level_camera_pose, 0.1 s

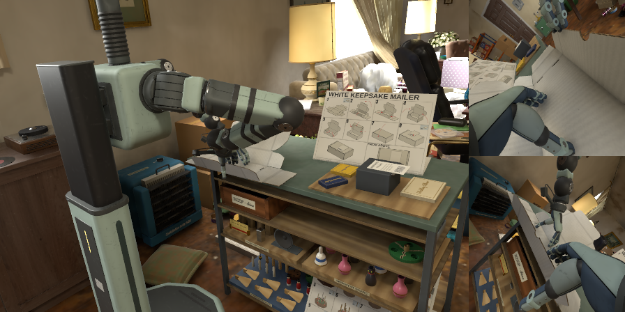R -68 496 1208, 3 99 17, 24 -17 95, 81, tips 12 -10 103, 18 89 104, 3 89 105, -11 90 102. L -43 550 1408, 4 100 -1, -87 3 48, 81, tips 13 11 102, 17 -89 104, 3 -90 105, -11 -90 102. Base. Camera 1283, -3 35 94, 100 9 0
R483624552503599517524483595081t500500500i500500500m500500500r500500500 L489637602504600499413503548081t500500500i500500500m500500500r500500500 B500500500

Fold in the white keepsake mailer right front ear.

Rm500501500r500501500 L488640602501600500413501549073t495494501m502503501r500500501
